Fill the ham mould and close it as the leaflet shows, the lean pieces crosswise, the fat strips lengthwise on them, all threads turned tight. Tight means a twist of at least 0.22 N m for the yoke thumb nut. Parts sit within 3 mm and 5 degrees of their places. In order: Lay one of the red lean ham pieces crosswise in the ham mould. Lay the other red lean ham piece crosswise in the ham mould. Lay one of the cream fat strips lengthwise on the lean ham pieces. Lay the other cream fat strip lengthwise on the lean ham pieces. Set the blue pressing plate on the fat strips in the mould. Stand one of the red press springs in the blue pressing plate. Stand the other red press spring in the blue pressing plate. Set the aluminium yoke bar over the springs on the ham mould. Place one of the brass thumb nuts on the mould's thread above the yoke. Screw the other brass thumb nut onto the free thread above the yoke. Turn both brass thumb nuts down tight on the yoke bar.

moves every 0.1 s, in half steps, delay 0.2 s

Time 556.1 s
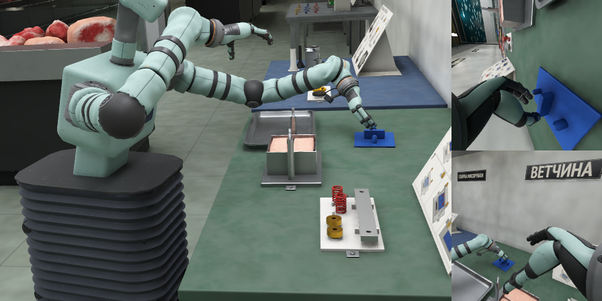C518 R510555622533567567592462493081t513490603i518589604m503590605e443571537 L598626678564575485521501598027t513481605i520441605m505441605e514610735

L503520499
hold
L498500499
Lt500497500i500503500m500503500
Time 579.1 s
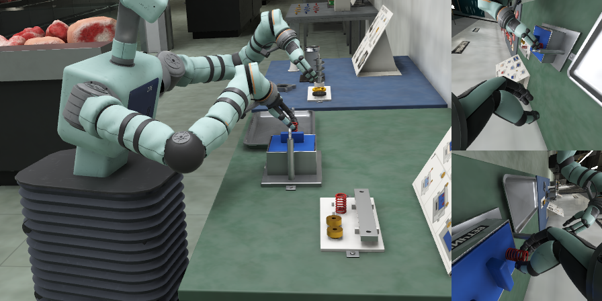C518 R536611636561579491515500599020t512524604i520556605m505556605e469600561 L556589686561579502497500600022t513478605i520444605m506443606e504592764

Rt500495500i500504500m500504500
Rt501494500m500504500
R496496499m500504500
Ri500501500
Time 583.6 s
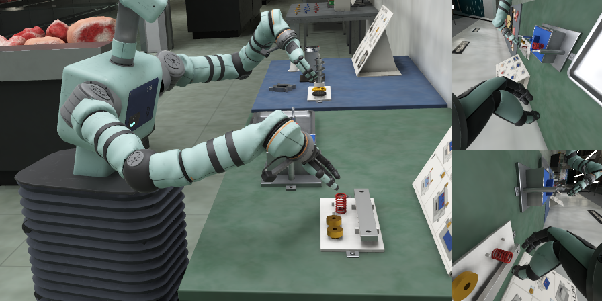C518 R550619551567574491514499599038t513514604i520564605m506564605e450603544 L556589686562579502497500600022t513478605i520444605m506443606e504592764

R507528498
R504520500
R502508501
hold
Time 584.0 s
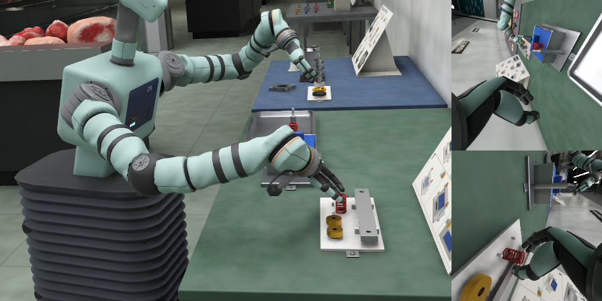C518 R552626551567574491514499599038t513514604i520564605m506564605e452606546 L556589686561579502497500600022t513478605i520444605m506443606e504592764

hold
Rt500503500i500497500m500498500
Rt500508500i500492500m500492500
Rt500512500i500488500m500489500
Rt500502500i500499500m499500500
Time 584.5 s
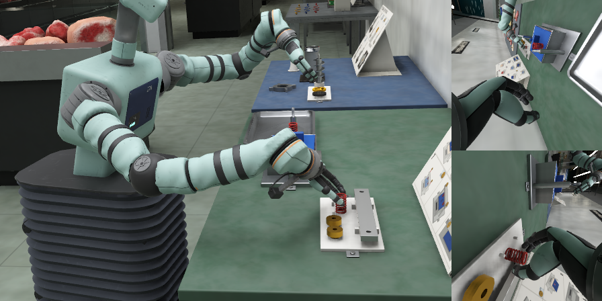C518 R552627551567574491514500599035t513515604i520563605m506563605e452607547 L556589686562579502497500600022t513478605i520444605m506443606e504592764

Rt500507499i500497499m499498499
Rt501512497i499495498m499495498
Rt501516496i499492498m500492498
Rt501513496i499492498
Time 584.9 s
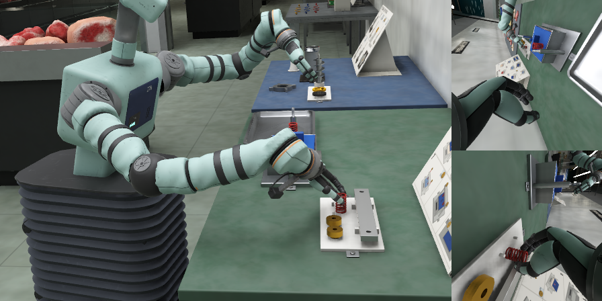C518 R552627551567574491514500599021t513523604i520556605m505557604e452607547 L556589686561579502497500600022t513478605i520444605m506443606e504592764

Rt501513496
Ri499492498m500493498
hold
R497494501
R497480501
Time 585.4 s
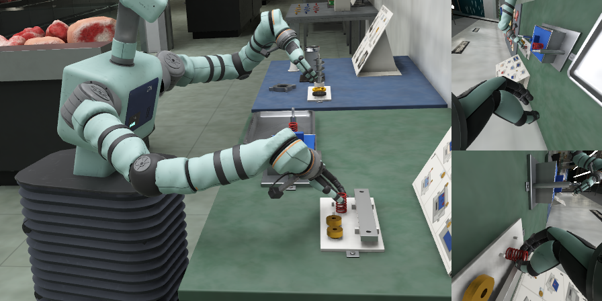C518 R552627551567574491514500599018t513525604i520555605m505556605e452607547 L556589686561579502497500600022t513478605i520444605m506443606e504592764

R497464501
R497450501
R495440507
R488426526
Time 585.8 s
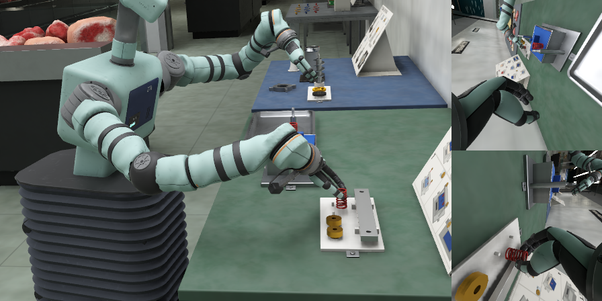C518 R552624551567574491514499599018t513525604i520555605m505555605e453605546 L556589686561579502497500600022t513478605i520444605m506443606e504592764

R483418545
R477430568
R472448588
R471460596
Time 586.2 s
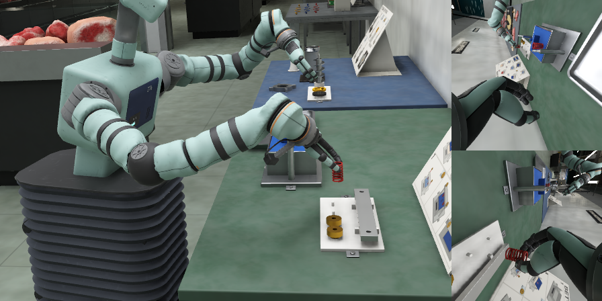C518 R551609556567574491514500599018t513525604i520555605m505555605e452599544 L556589686561579502497500600022t513478605i520444605m506443606e504592764

R470464598
R470466600
R468466597
R468464597
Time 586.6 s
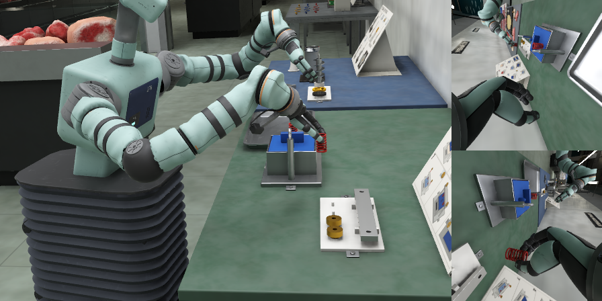C518 R545599577567574490514500599018t513525604i520555605m505555605e451597542 L556589686561579502497500600022t513478605i520444605m506443606e504592764

R470466600
R470478600
R470494593501500503500
R475524572
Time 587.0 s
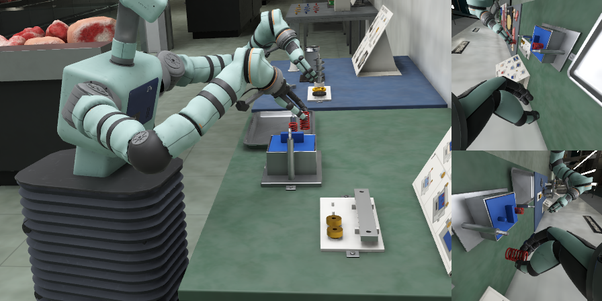C518 R538592598567574490514500599018t513525604i520555605m505555605e454592544 L556589686561579502497500600022t513478605i520444605m506443606e504592764

R483550545
R490550520
R495534507
R497516501
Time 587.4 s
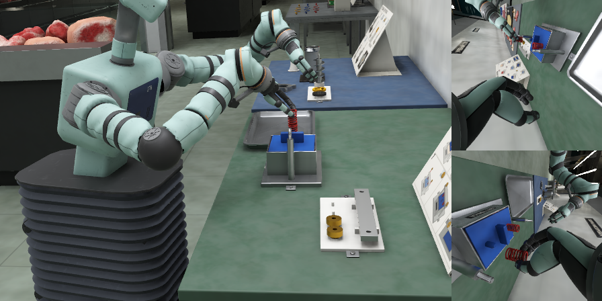C518 R533596614566575490515500599018t513525604i520555605m505555605e458594548 L556589686561579502497500600022t513478605i520444605m506443606e504592764

hold
hold
hold
hold
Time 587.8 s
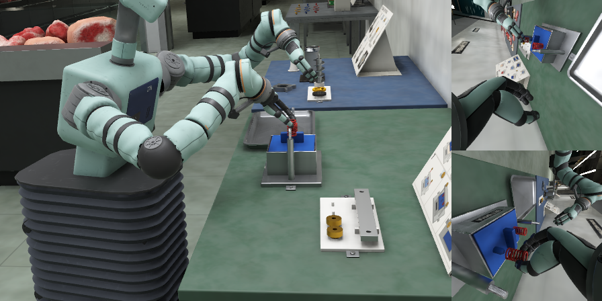C518 R533603615566575491514500599018t513525604i520555605m505555605e458598548 L556589686561579502497500600022t513478605i520444605m506443606e504592764

hold
hold
R496498499
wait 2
R498496499
hold
R496498499
R496508499
R496518499504500501500
R496522499
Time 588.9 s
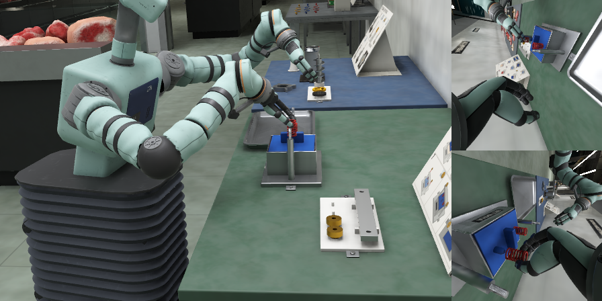C518 R533603615566575491514500599018t513525604i520555605m505555605e457598548 L556589686561579502497500600022t513478605i520444605m506443606e504592764

R496520499
R496516499
R498514499t501510497i500495499m500494498
Rt500503499i500498499m500498499
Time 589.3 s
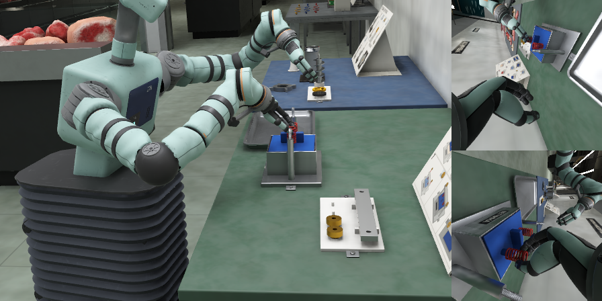C518 R533608615565575492514498599018t513525604i520555605m505555605e456601547 L556589686561579502497500600022t513478605i520444605m506443606e504592764

R498500499t500499500i500501500m500501500
Rt500499500
Rt500499500i500502500m500502500
Rt500498500i500503500m500503500
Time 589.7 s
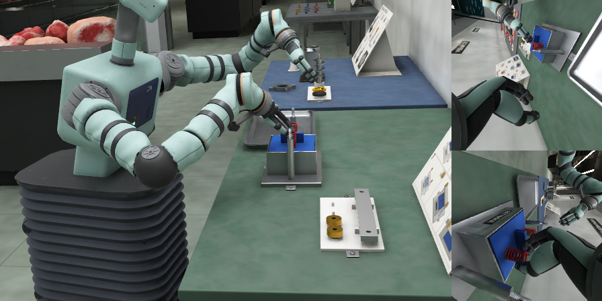C518 R533610615565575492514498599020t513523604i520556605m506556605e455603547 L556589686561579502497500600022t513478605i520444605m506443606e504592764

Rt500495500i500505500m500505500
Rt500495500
Rt500496500i500503500
Rt500497500
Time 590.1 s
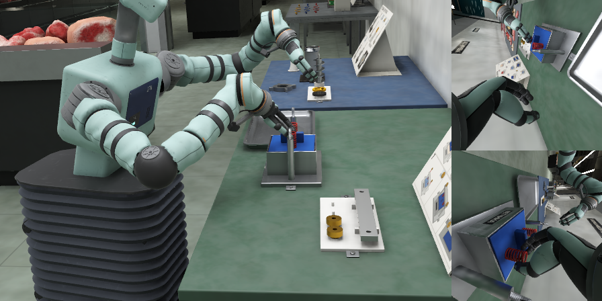C518 R533610615565575492514498599026t513521604i520559605m506560605e455603547 L556589686561579502497500600022t513478605i520444605m506443606e504592764

Rm500501500
hold
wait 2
R497478501
R498458499t500496500i500504500m500503500
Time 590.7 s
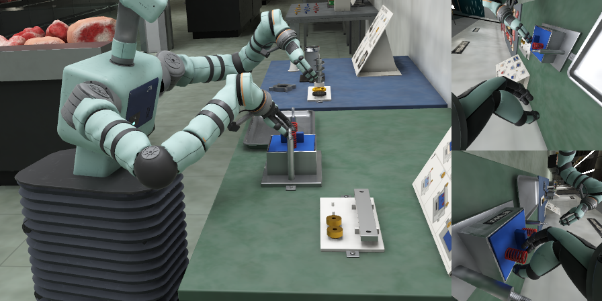C518 R533610615565575492514498599034t512516604i520562605m506563605e455603547 L556589686561579502497500600022t513478605i520444605m506443606e504592764

R502436488502508501500t500495500i500505500m500505500
R508428473504516501500
R515454461506524502500
R521488450507532505500
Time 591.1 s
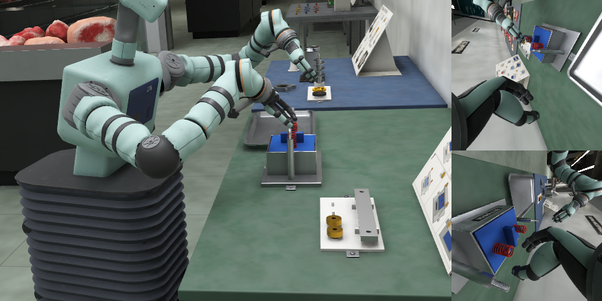C518 R534600613565576490519497598041t512513604i520566605m506566605e457597547 L556589686561579502497500600022t513478605i520444605m506443606e504592764

R523508444507534505500
R523516443507534505500
R521516444506534507500
R520516446506534507500
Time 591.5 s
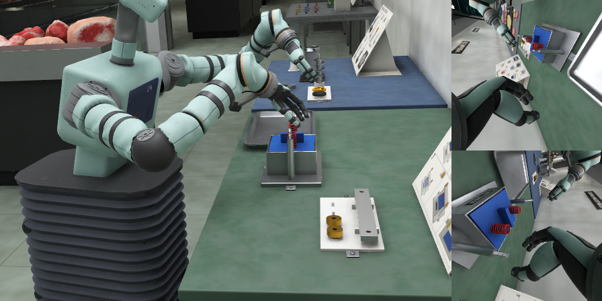C518 R538598601558579479541494591043t512512604i520567605m506568605e455593545 L556589686561579502497500600022t513478605i520444605m506443606e504592764

R522516446507534505500
R523516444507536505500
R523516443507536505500
R523516444507534505500
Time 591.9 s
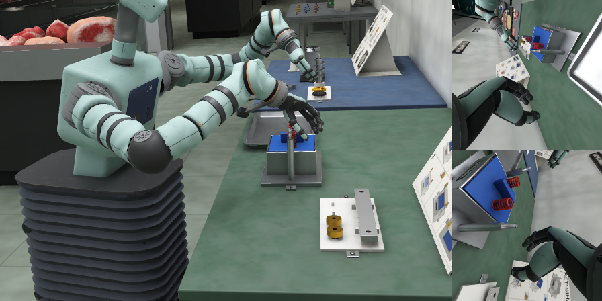C518 R544603589547583470564492576043t512512604i520567605m506568605e454593544 L556589686562579502497500600022t513478605i520444605m506443606e504592764

R523516444507534505500
R523516444505534504500
R523516444505534504500
R523516444507534505500
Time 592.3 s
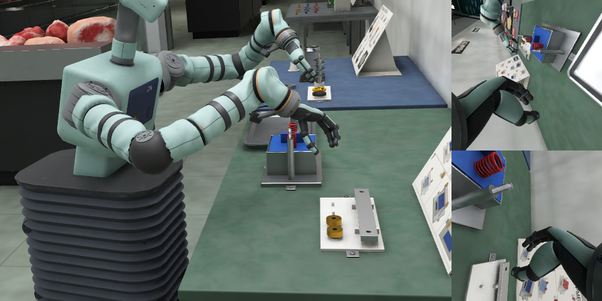C518 R549608576534587464583491556043t512512604i520567605m506568605e454593544 L556589686561579502497500600022t513478605i520444605m506443606e504592764

R523516443507534505500
R523516443507534505500
R523516444507534505500
R523516444506534507500
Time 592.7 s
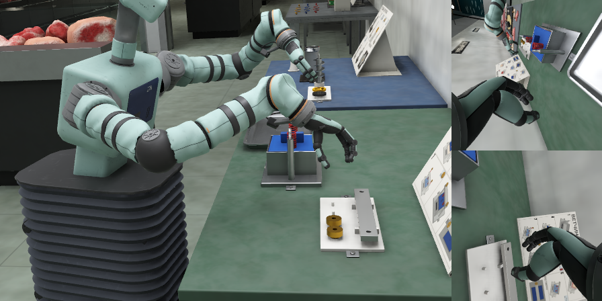C518 R554612563520590461595492532043t512512604i520567605m506568605e457593546 L556589686562579502497500600022t513478605i520444605m506443606e504592764

R523516444506534507500
R523514444505534504500
R521514448505532504500
R517512455505526504500
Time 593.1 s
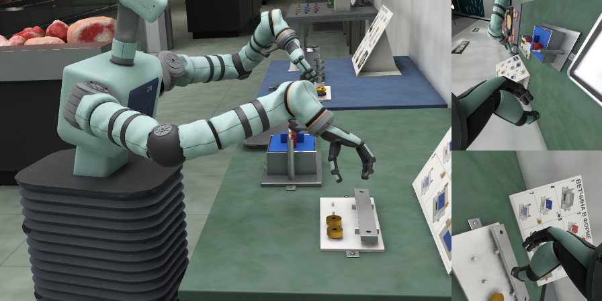C518 R560617550505593463600496505043t512512604i520567605m506568605e462592551 L556589686561579502497500600022t513478605i520444605m506443606e504592764

R511506470504518501500
R507502481500512500500
R501498492500506500500
hold
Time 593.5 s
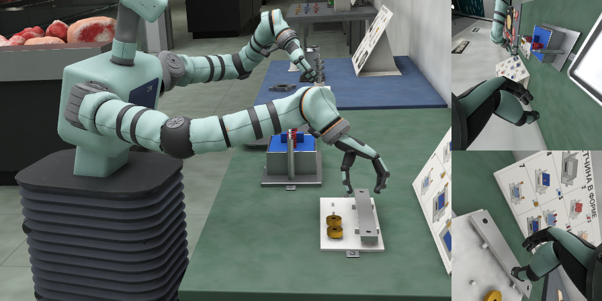C518 R563620541496594466599499487043t512512604i520567605m506568605e468590557 L556589686561579502497500600022t513478605i520444605m506443606e504592764

hold
R496498500
hold
hold
hold
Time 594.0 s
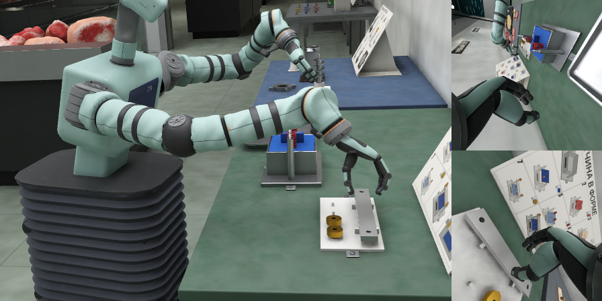C518 R564620540496594466599499486043t512512604i520567605m506568605e469590558 L556589686561579502497500600022t513478605i520444605m506443606e504592764

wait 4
R494512498
R493526495498500499500
R493532495
R495532496
R495528496
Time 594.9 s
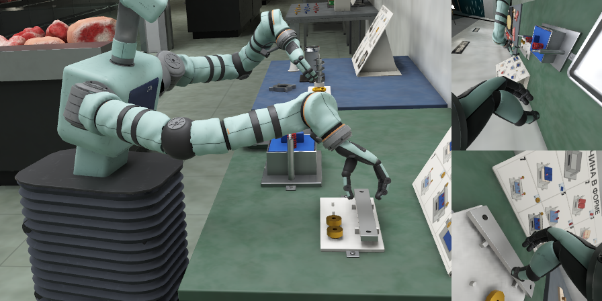C518 R563623540496594466599499486043t512512604i520567605m506568605e469592558 L556589686561579502497500600022t513478605i520444605m506443606e504592764

R495520496
R496510499
hold
hold
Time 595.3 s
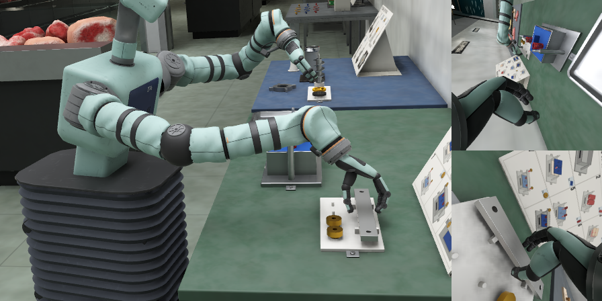C518 R563630539496594465599499486043t512512604i520567605m506568605e468595558 L556589686561579502497500600022t513478605i520444605m506443606e504592764

Rt500503500i500497500m500497500
Rt500509500i500492500m500492500
Rt500506500i500494500m500493500
Rt501509499m500497499
Rt502518496i499492499m499493498
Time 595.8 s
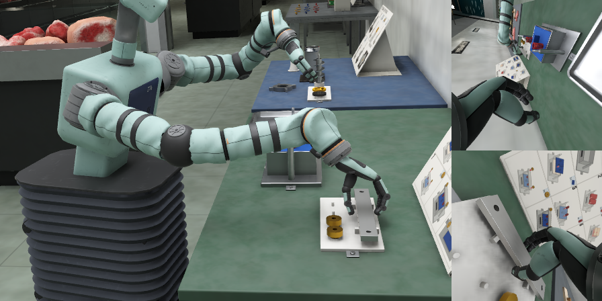C518 R563631539496594465599499486037t512515604i520564605m506564605e468595558 L556589686561579502497500600022t513478605i520444605m506443606e504592764

Rt503529490i498486496m499488495
Rt503528489i498485496m499486495
Rt503529488i498482495m500484494
hold
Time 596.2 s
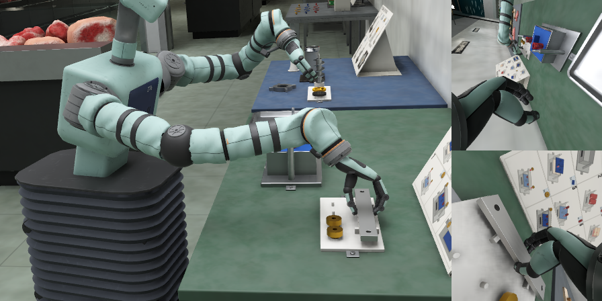C518 R563631539496594465599499486027t513521604i520561605m505561605e468595558 L556589686561579502497500600022t513478605i520444605m506443606e504592764

hold
Rt503529488
R496494500
R496480500
R495464502
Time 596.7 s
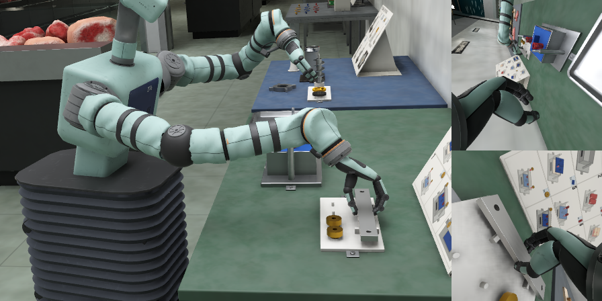C518 R563631539496594465599499486026t513522604i520560605m506560604e468595558 L556589686561579502497500600022t513478605i520444605m506443606e504592764

R490448522
R484438543
R475444568
R470454587
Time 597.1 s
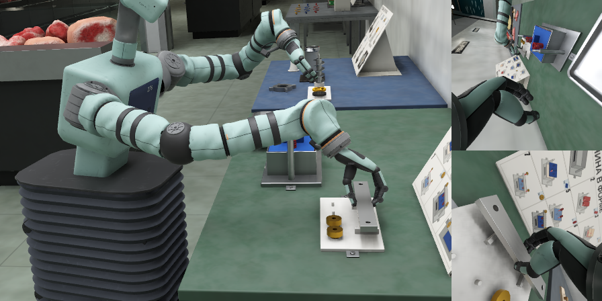C518 R563624541496594465599499486026t513521604i520560605m506560604e468593557 L556589686561579502497500600022t513478605i520444605m506443606e504591764

R467460594
R467462594e509492510
R469462595e514488514
R468462597e520488520
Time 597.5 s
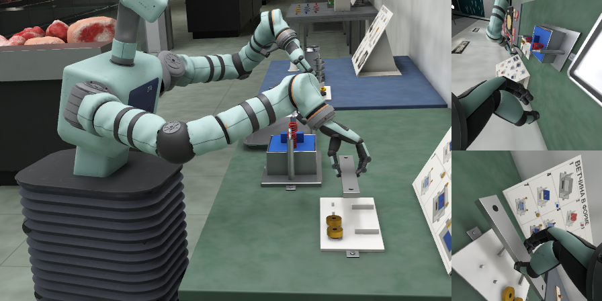C518 R557614558496594465599499486026t513521604i520560605m506560604e467592555 L556589686561579502497500600022t513478605i520444605m506443606e504592764

R466464596e523486525
R466460596
R466460596501500503500
R467462594
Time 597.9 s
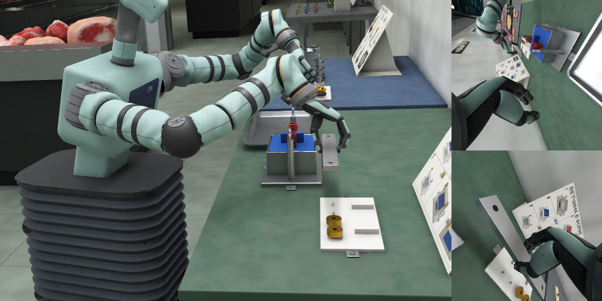C518 R551608576496594465599499486026t513521604i520560605m506560604e470589558 L556589686561579502497500600022t513478605i520444605m506443606e504592764

R467462594
R466462596
R466462596
R467464594m499485495
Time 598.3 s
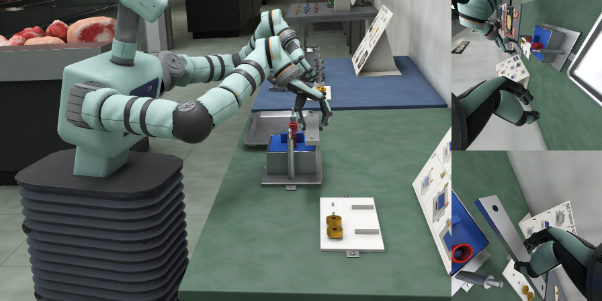C518 R543600600496594465599499486026t513521604i520560605m506560604e475583566 L556589686561579502497500600022t513478605i520444605m506443606e504592764

R471478585
R474496571
R482512542
R492518516
